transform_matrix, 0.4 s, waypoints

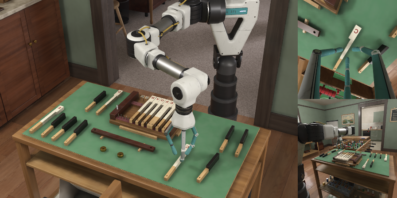R 669 -311 52, -2 -3 -100, 54 84 -3, 35, tips 0 -24 199, 21 12 200, -21 12 200. Base. Camera 1845 -456 1072, -84 2 -54, 4 100 -3
matrix: -0.843 0.538 -0.016 0.669 0.539 0.842 -0.027 -0.311 -0.001 -0.031 -1.000 0.052; gripper: 0.035; thumb: 0.000 -0.024 0.199; index: 0.021 0.012 0.200; middle: -0.021 0.012 0.200
base: 0.000 0.000 0.000

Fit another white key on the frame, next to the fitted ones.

matrix: -0.847 0.531 -0.013 0.669 0.531 0.847 -0.026 -0.311 -0.003 -0.029 -1.000 0.023; gripper: 0.025; thumb: 0.000 -0.019 0.199; index: 0.015 0.009 0.199; middle: -0.015 0.009 0.199
base: 0.000 0.000 0.001
